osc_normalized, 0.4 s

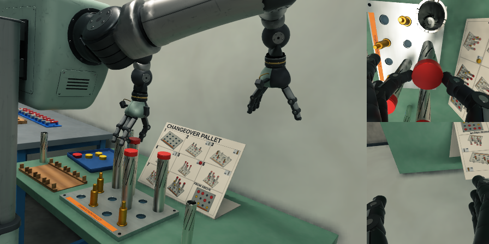R 563 -426 425, 35 0 -94, 1 100 0, 126, tips 0 -75 145, 23 74 147, 0 74 147, -23 74 147. L 394 24 241, 0 2 -100, 100 -1 0, 39, tips 0 29 144, 23 -77 145, 0 -28 146, -23 -79 145. Base. Camera -347 -810 524, 76 62 -18, 65 -75 12

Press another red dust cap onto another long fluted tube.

[0.000, 0.000, 0.000, 0.000, 0.000, 0.000, -1.00, 0.000, 0.000, 0.000, 0.000, 0.000, 0.000, 0.000, 0.000, 0.000, 0.000, 0.000, 0.000, 0.002, 0.000, -0.078, 0.000, 0.000, 0.000, 0.61, 0.000, 0.000, 0.000, 0.000, 0.000, 0.000, 0.000, 0.000, 0.000, 0.000, 0.000, 0.000, 0.000, 0.000, 0.000]
